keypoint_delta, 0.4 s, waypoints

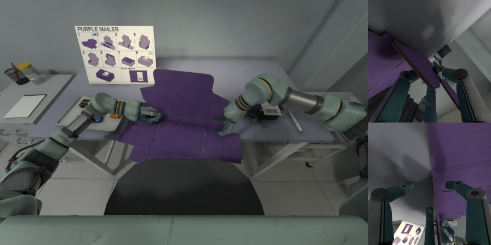R 152 496 367, -38 92 11, -73 -22 -65, 74, tips 0 -45 147, 39 22 147, -39 23 147. L -111 481 401, 93 36 6, 1 -20 98, 1, tips 0 15 146, 4 -1 144, -7 0 145. Base. Head 0 53. Camera 1287, 0 80 60, 100 0 0

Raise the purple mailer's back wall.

R461502503498491517505503519t500501500i500500500m500500499 L501504499498504498498502506t500487494i487507491m517505490 B500500500
